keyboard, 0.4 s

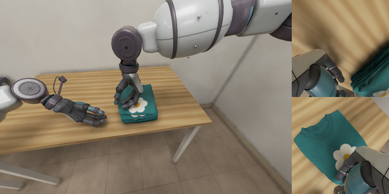R -114 319 319, -61 76 -24, 70 65 30, 14, tips 21 41 153, 30 75 155, 6 76 155. L -207 369 282, 99 13 -10, 12 -99 -1, 20, tips 21 -38 153, 29 -78 154, 6 -78 154. Base. Head -10 42. Camera 1249, 0 67 74, 100 0 0

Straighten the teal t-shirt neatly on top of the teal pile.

R> f17 s1
